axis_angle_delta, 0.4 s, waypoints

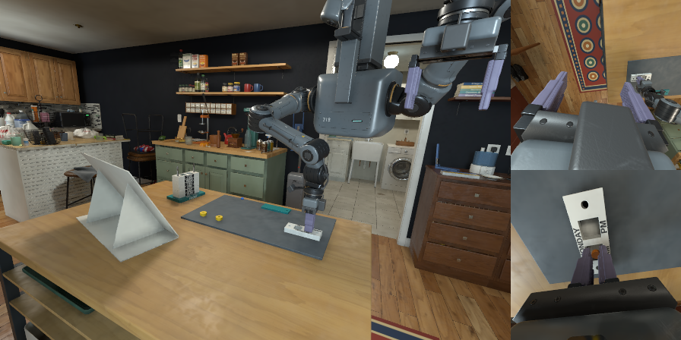R 365 44 40, 0 -1 -100, -95 -30 0, 14. L 542 374 470, 0 0 -100, 0 -100 0, 94. Base. Camera 1086 425 432, -72 -66 -23, -68 73 5

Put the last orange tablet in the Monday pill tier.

right position: 0.2 -0.2 -0.1; rotation: 0.92 0.40 0.00 0.7; gripper: 1.2
base: 0.0 0.0 0.0
